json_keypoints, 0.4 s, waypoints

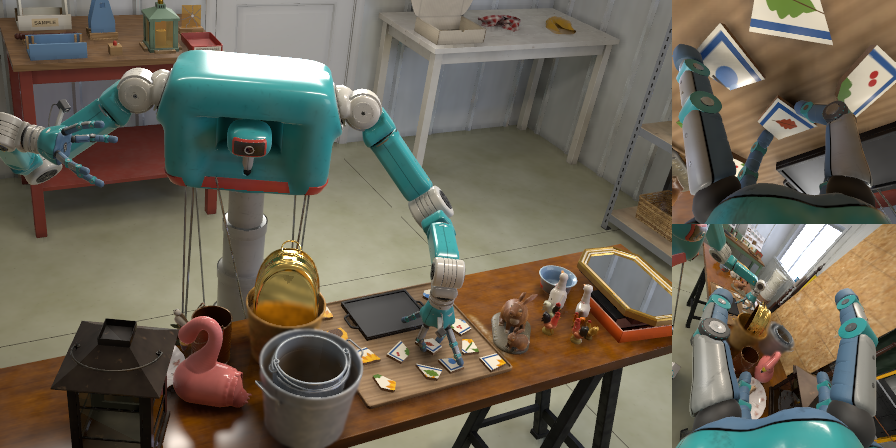R 352 -310 439, 20 98 -7, 98 -20 -5, 126, tips 0 -73 123, 72 0 123, 0 72 123, -72 0 123. L 413 478 22, -1 -1 -100, 63 -78 -1, 38, tips 0 25 123, 93 0 111, 0 -27 123, -93 0 111. Base. Camera 1856 43 1215, -85 10 -51, 5 99 11
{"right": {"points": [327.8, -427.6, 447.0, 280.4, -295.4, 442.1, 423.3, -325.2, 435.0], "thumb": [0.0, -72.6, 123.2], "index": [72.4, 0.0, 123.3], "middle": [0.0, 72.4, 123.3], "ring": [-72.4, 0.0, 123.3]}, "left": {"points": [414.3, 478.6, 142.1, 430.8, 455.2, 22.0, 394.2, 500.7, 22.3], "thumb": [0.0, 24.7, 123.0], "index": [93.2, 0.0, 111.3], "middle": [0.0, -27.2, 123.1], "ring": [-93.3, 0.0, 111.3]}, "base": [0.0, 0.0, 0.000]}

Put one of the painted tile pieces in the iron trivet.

{"right": {"points": [327.7, -427.5, 447.1, 280.3, -295.4, 442.2, 423.2, -325.2, 435.2]}, "left": {"points": [396.0, 476.2, 171.9, 413.3, 460.8, 52.1, 378.1, 487.1, 51.7], "thumb": [0.0, 21.2, 122.2], "index": [92.4, 0.0, 112.1], "middle": [0.0, -22.5, 122.1], "ring": [-92.4, 0.0, 112.1]}}
